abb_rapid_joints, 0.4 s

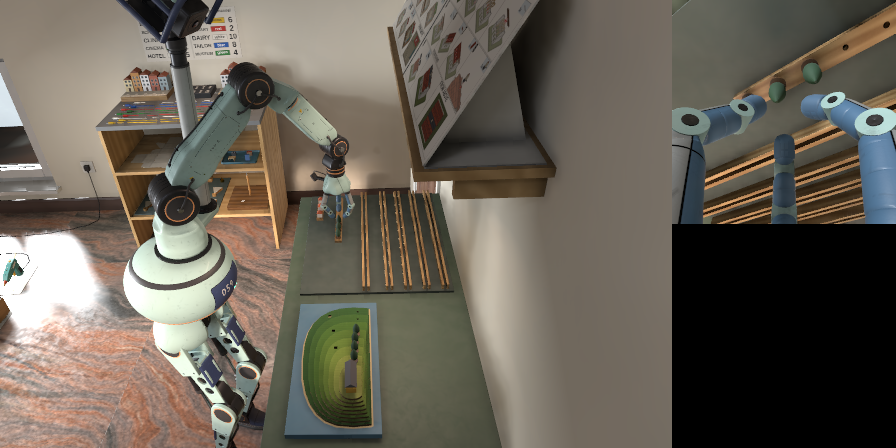R joints -46 36 103 -6 38 6, 348 365 933, 1 0 -100, 71 71 0, 32, tips 0 -24 147, 21 12 147, -20 12 147. Torso joints 320. Base. Camera 821 -1022 1909, -27 77 -57, 95 29 -6
MoveAbsJ [-46.2,36.4,102.8,-5.6,38.0,5.5], vmax, fine, tool0;
g_MoveTo 31.9;
Set_thumb [0.0,-24.0,147.0];
Set_index [21.0,11.7,146.5];
Set_middle [-20.4,12.2,146.8];
Set_torso [319.6];
Set_base [0.0,0.0,0.0];

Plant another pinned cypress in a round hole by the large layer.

MoveAbsJ [-49.1,40.9,99.7,-5.1,36.7,8.1], vmax, fine, tool0;
g_MoveTo 32.4;
Set_thumb [0.0,-24.3,146.8];
Set_index [21.4,12.1,146.5];
Set_middle [-20.9,12.4,146.7];
